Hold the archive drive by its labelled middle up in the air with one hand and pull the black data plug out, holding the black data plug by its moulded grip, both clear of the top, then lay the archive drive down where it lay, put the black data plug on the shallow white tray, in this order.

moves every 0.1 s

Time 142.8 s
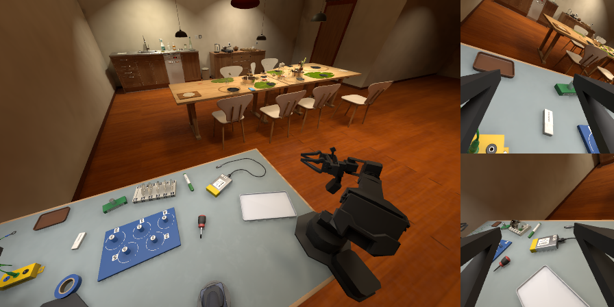C540 R572598363408508538538533586066 L329628291487521597587456521066

R500497501501500500470 L499497500500500501500
R501497504501498498500 L498490505499503505500
R502496510500494496500 L497478512496509512500
R502497517500489492500 L495468524494517521500
R501500523500485488500 L494464536492525529500
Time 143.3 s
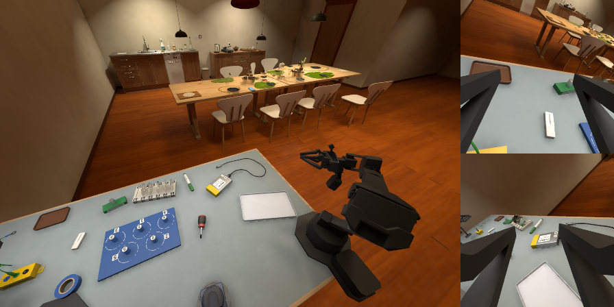C540 R572597366406512531533532589036 L328623295496524597594467513066

R498503527500482485500 L495464547493530533500
R495506530501480484500 L497465553495533537500
R490508532503480483500 L501468557497534537500
R486510533504479483500 L506470560500534538500
R483512534505480484500 L514474563503534537500
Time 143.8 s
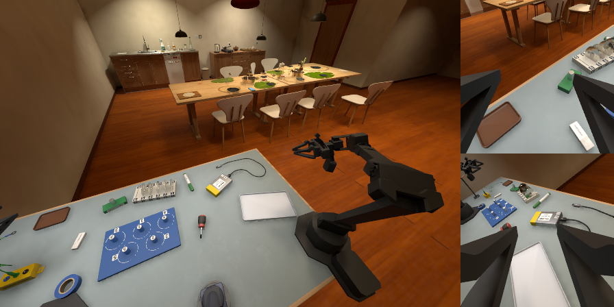C540 R569601377406533505514527595036 L329612317526537589593514467066

R482514534506481485500 L523477567505534537500
R481516533507482486500 L532481569508534536500
R479518531507483487500 L538485571510534535500
R476518529507483488500 L544488570512533533500
R473518528507483489500 L550490567513532531500
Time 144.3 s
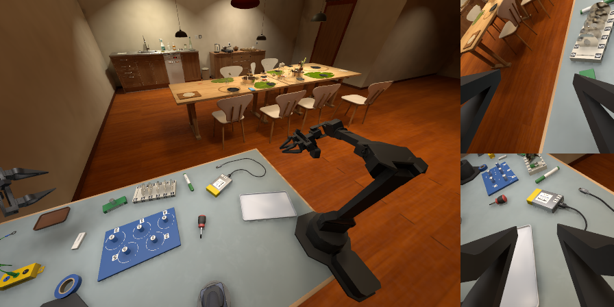C540 R561610388415550484493520598036 L344608344547546575551556434066

R472517527508484490500 L556492563514531529500
R472517526508485491500 L560495559516530527500
R472516523509486492500 L562499554517528525500
R472516521509486492500 L563501550518527523500
R470516520509486492500 L566504544518526521500
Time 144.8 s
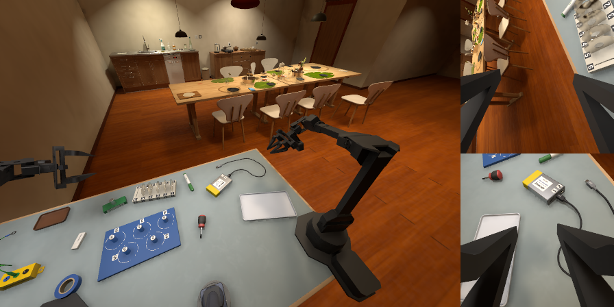C540 R550618397426562472475514596036 L369610366559551563498578438066

R468517519509486493500 L568506538518526519500
R466518518509486494500 L570508533518525518500
R465519517509487494500 L572508530519524517500
R465519515509487494500 L574509527519523516500
R465518514510487495500 L576510524520523515500
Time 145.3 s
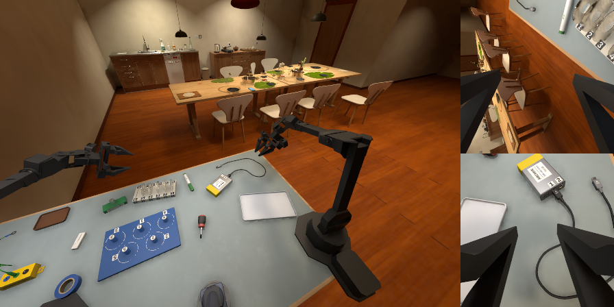C540 R538628402439571465458509590036 L397616377567554552460584464066

R465517512510487496500 L577510520519523513500
R465517510510488496500 L577510517519522512500
R465516509509488496500 L578509515519521510500
R464516507510488496500 L579509513520520509500
R463516506510488497500 L580509508520520508500
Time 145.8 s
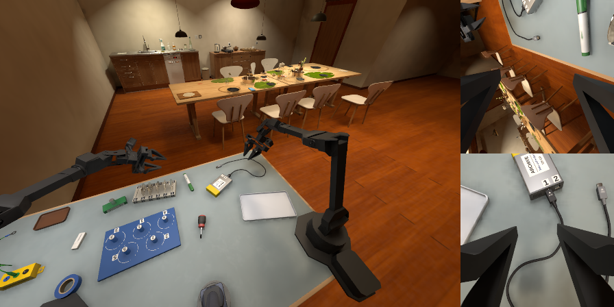C540 R524637405451579463443503582036 L429625382573554543440580501066

R462516504510488497500 L580510502520519507500
R462517503510488497500 L578511497520519507500
R462517502509488498500 L578512493519519506500
R464516500509489498500 L574512490518518505500
R468515499509490499500 L569511488517516503500
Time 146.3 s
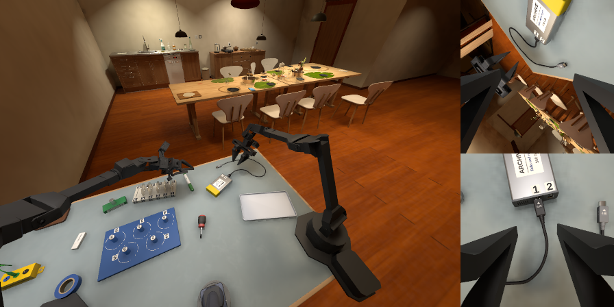C540 R511646405461585464431499572036 L459634379578553534437569536066

R472512499508491499500 L559509488515513502500
R477508500507493500500 L548505491512510501500
R483503501505495501500 L533500495509506500500
R489498503 L518494500
hold
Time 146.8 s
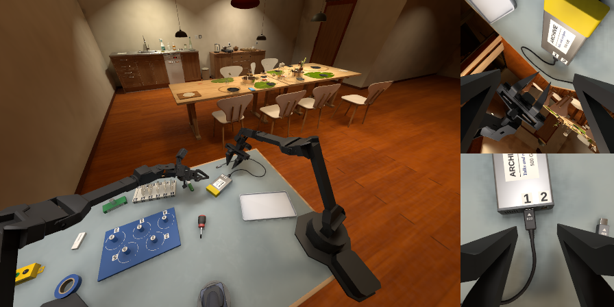C540 R504651403465587465425497566036 L475640374580552530441562551066

hold
R497494504503500501497
R498499503502498501500 L502488505
R498506500501497500500
R498517495499495499500
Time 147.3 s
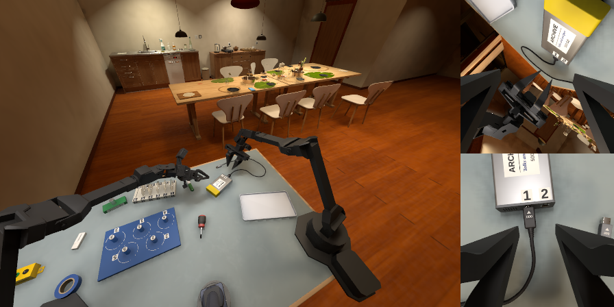C540 R504654403467587464424497565033 L475640374580552530441562551066

R497525491499495498500
R494530488499496499500
R491530487499497499500
R489523488
R490515490
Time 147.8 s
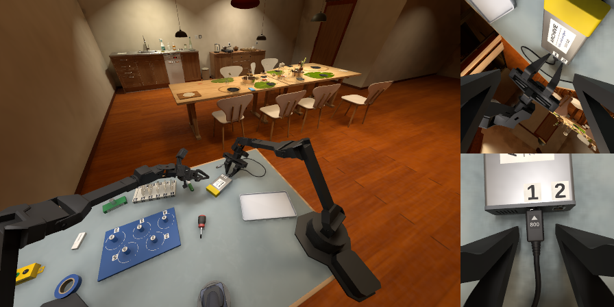C540 R502665399471587461421501561033 L475640374580552530441562551066

R492507494500500502500
hold
hold
hold
R498497500501500501467
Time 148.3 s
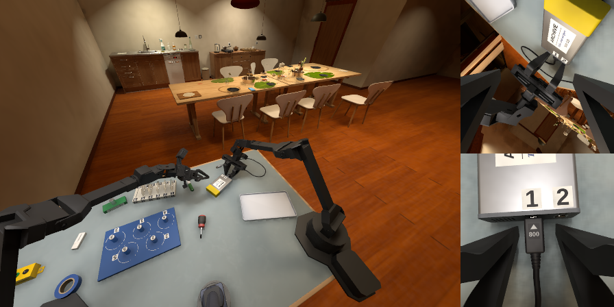C540 R501667398470587460421501561033 L475640374580552530441562551066

hold
hold
hold
hold
hold
R497492502503500503500
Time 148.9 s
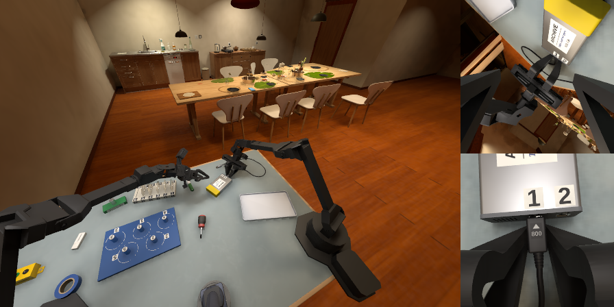C540 R501667398470587460421501562014 L475640374580552530441562551066

R497483504506500508500
R497477504510500513500 L501487504
R498474504514501517500
R499473504517501520500
R499472504518501521500
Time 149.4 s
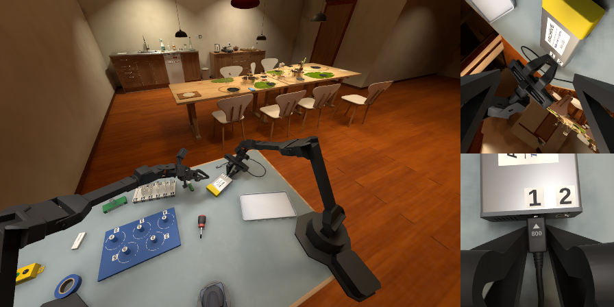C540 R502665397457585470422481560014 L475640374580552530441562551066

R499473504518501522500
R500474504518502522500
R500475503518502522500 L503489504502500499500
R500475502518503522500 L505492504
R501476502517503522500 L508498504500500500500
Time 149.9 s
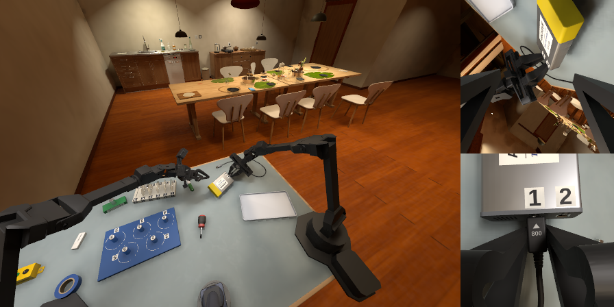C540 R502662397435575487431449551014 L475640375580552530440562551066

R501477501517503522500 L512503504
R502477501516503521500 L516506503499500500500
R502478501515503520500 L519506503499500500500
R502479501513502518500 L518505503499500500500
R502480502510502515500 L514502504
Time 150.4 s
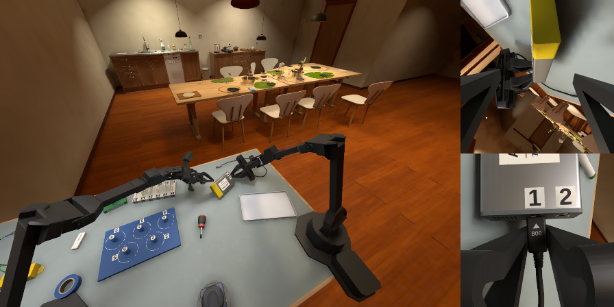C540 R504659396418558501447425539014 L480647375579555528439563548066

R502482502507502512500 L509498505
L505493505502500499500
hold
hold
hold
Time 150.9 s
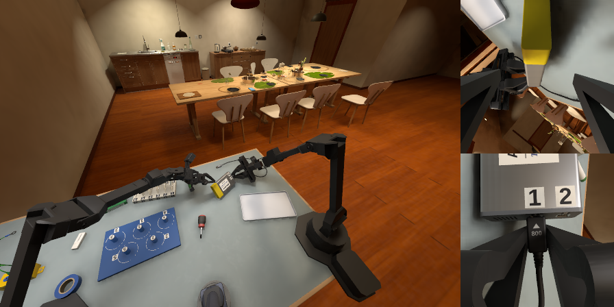C540 R504659395415552503452420537014 L481649375579556527439563548066

L508491505502500498490
L514494506501501497500
L522498507500501497500
L528500506500502497500
L531501506
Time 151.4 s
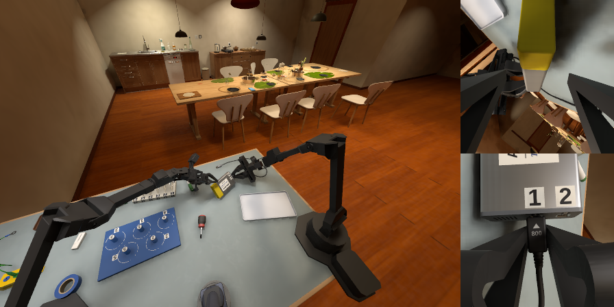C540 R504659395415552503452420537014 L486652377580555526440565546056

L532502506501502498500
L530502508
L526501509502501498485
L521499509
L516496507
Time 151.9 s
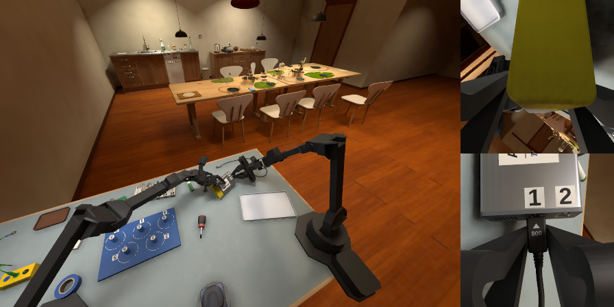C540 R504659395415552503452420537014 L496658379580555525441566546041

L511492505502501498460
L508489503502501498460
hold
hold
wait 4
R498479502 L505469501504501497500
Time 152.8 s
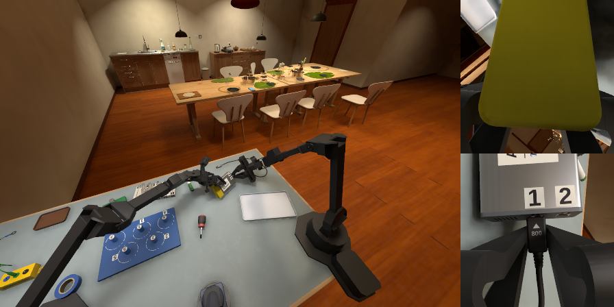C540 R504659396415552503452420537014 L497659380580554524441566546025

R499471503503500502500 L506452501505501496500
R499456506 L505437500
R500441512505502503500 L503423500
R503433520506504503500 L501417500
R508433527507506503500 L500417499506501497500
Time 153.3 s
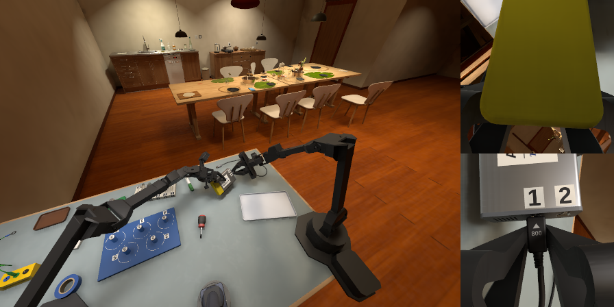C540 R504650395415553502452421538014 L497650380580554524441567546025

R515441533507508502500 L501426497505502498500
R523451540507510502500 L503437494
R530461547507512502500 L504449492504503498500
R536468554507514502500 L505457491504503498500
R540473557506516502500
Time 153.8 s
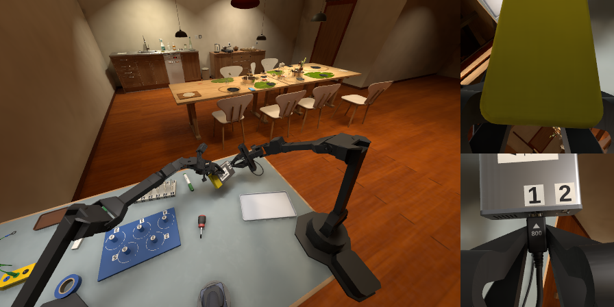C540 R503639396416554503451421537014 L495639380580555525441566546025

R543476559506517502500 L507464490503503498500
R535479546505514502500
R509482516505504502500
R498483505 L503462499505501496500
hold
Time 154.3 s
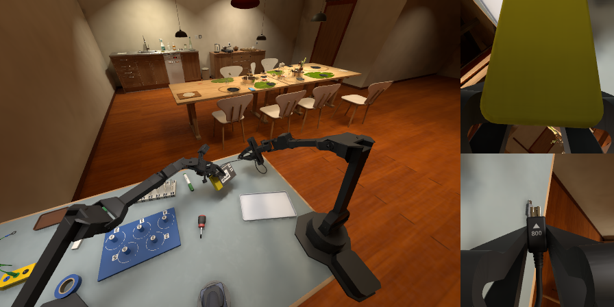C540 R515638410417554517457421543014 L497640377579557521441566546025

hold
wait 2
R500484506504501502500 L500471504506499496500
R501485504504501501500 L499483505507498496500
R506489494503499497500 L498504508506497497500
R512494481501497493500 L497522509
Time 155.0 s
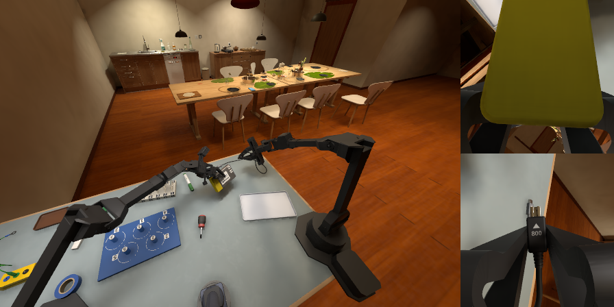C540 R516638409419556516455422543014 L496644378579556524440564548025

R519498467499494488500 L498528509504497498500
R523502458498491484500 L498534509
R526504454497489481500 L499525507
R528506454497488480500 L500513505
R529506455497488479500 L501503503
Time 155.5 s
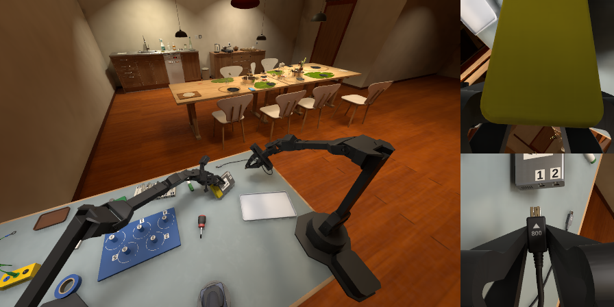C540 R526643393433574503433439542014 L496658380579556525439563548025

R530505456497488479500 L502496503501498497513
R531505456497488479500 L503488502502499497500
R531505456497488479500 L503484502503499498526
R530507456497488479500 L499484505
R530508456496488479500 L495484509503500498522
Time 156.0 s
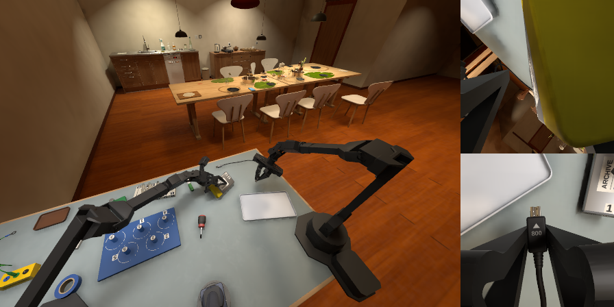C540 R538648376459590488413465534014 L496659380579555527439564547055

R530508455496488479500 L490485514
R531507455496489480500 L485487518
R530506457496489481500 L481491521
R528504461496490483500 L479493521
R523503467497492486500 L482491520
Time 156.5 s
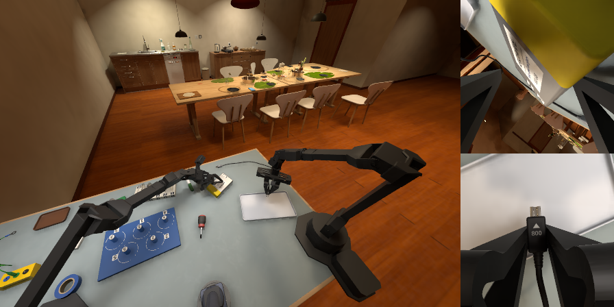C540 R549652358488596476403493522014 L489661385579555527439563548065

R518501474498494489500 L485488518
R511499483500496493500 L490486515
L492487512
L494487510503501499500
hold
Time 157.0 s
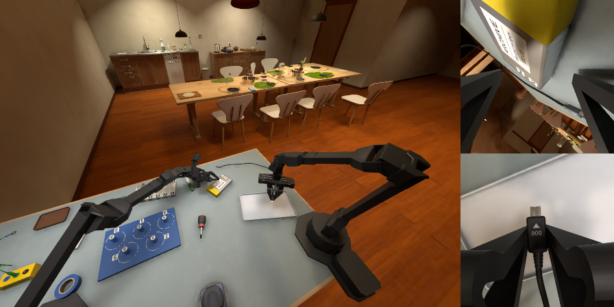C540 R553653353497597475402502518014 L484661390579555527440564548065

hold
hold
R500506499499498501500 L499469502503500498500
R500515498497496500500 L496451499
R499526498497495501500 L488435493
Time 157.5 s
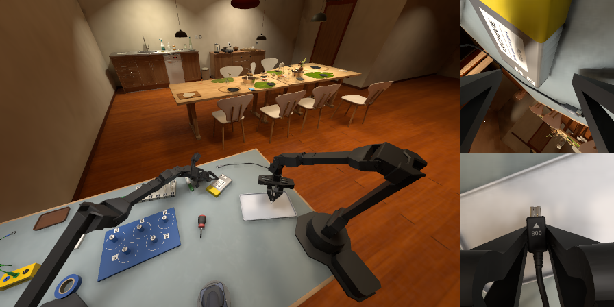C540 R553656353498596473401502514014 L483660389579556526439564547065

R499532500497496500500 L480421486505499497500
R499529501 L473425475
R499523501499499501510 L470437465
R500514501500500501509 L471451460
R500507500 L474461460
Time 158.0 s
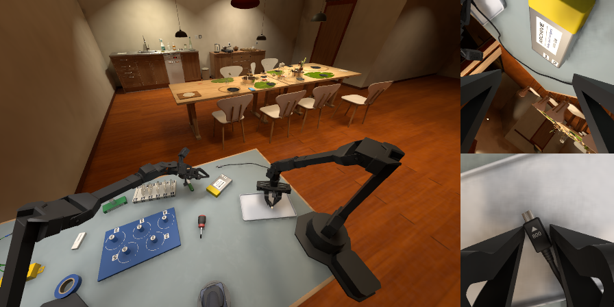C540 R553665353499596471401502511023 L473643377579555527440563549065

L479468465
L484472473
L490475484
hold
L497478499503499498500
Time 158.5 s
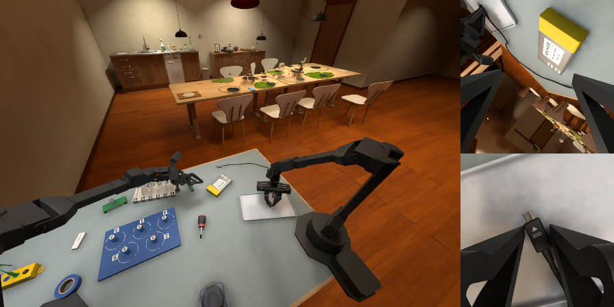C540 R553666353499596471401502511023 L468641367579555527440564548065

hold
hold
R498488504502500501505
R496474507503500503530
R496457510504501503500
R496444513
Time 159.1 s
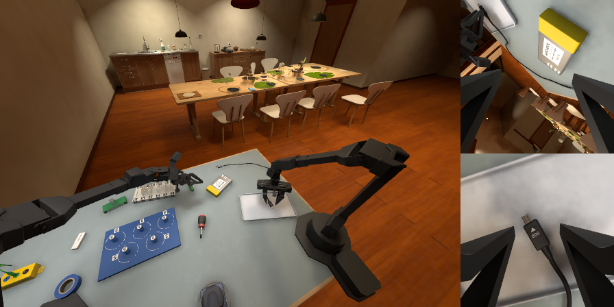C540 R553661353498596471401501511045 L468641367579555527440564548065

R499440513
R501440512503500502500
R501449511
R500460509
R499473506
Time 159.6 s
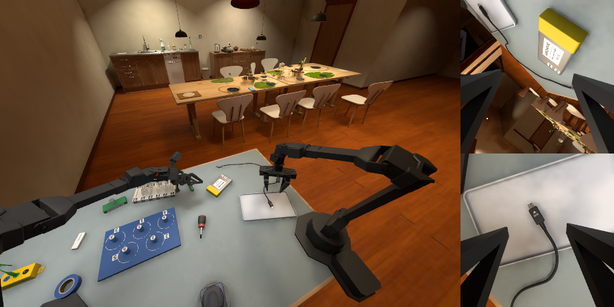C540 R554642356498596473401501511053 L468641367579555527440564548065

hold
hold
hold
hold
R498492504
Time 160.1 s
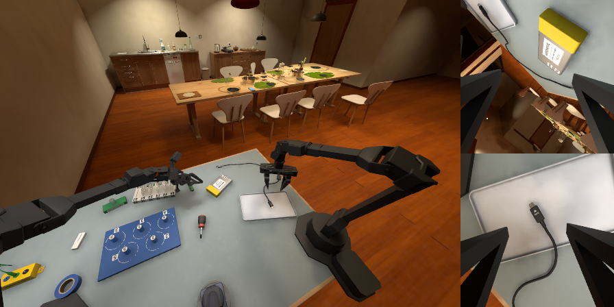C540 R554640356498596473401501511053 L468641367579555527440564548065

hold
hold
hold
hold
hold
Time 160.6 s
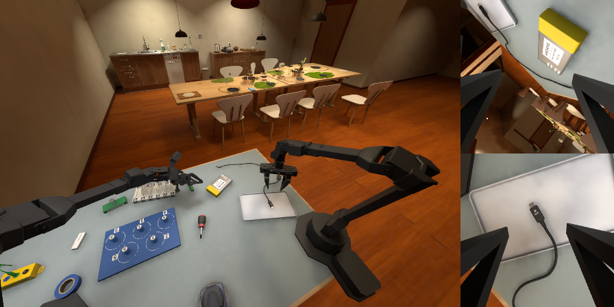C540 R554640356498596473401501511053 L468641367579555527440564548065

done
